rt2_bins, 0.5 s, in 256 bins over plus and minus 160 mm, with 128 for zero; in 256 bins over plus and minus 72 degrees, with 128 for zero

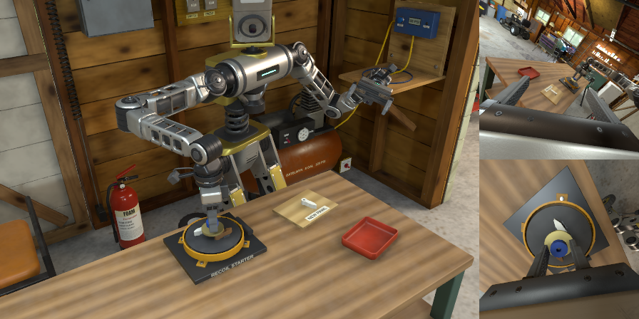R 355 -515 86, 0 0 -100, -80 60 0, 40. L 431 108 236, 28 -96 -7, -90 -29 32, 110. Base. Camera 1015 -1079 745, -61 62 -49, 73 69 -4

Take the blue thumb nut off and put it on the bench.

0 128 128 128 128 128 96 163 128 128 128 128 128 128 0 128 128 128
